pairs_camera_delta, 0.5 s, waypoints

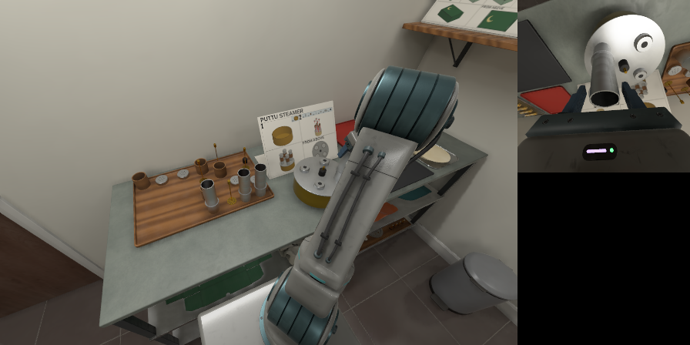R 347 -75 773, -10 42 90, -96 19 -20, 66. Base. Head -23 44. Camera 1545, 0 -71 -70

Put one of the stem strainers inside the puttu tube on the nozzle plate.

position x=+0 y=-21 z=-21 rotation rx=+0.1 ry=+0.3 rz=-0.1 | base forward=+0 left=+0 turn_left=+0.0
